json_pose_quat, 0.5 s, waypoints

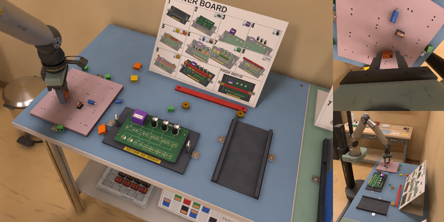R 502 -63 24, 0 -1 -100, -88 -47 1, 42. Base. Camera -4 -616 760, 61 22 -76, 40 -91 6
{"arm": {"position": [0.502, -0.063, 0.024], "rotation": [0.003, 0.858, -0.514, 0.000], "gripper": 0.042}, "base": [0.000, 0.000, 0.000]}

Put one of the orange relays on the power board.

{"arm": {"position": [0.502, -0.064, 0.023], "rotation": [0.002, 0.858, -0.513, 0.001], "gripper": 0.006}}
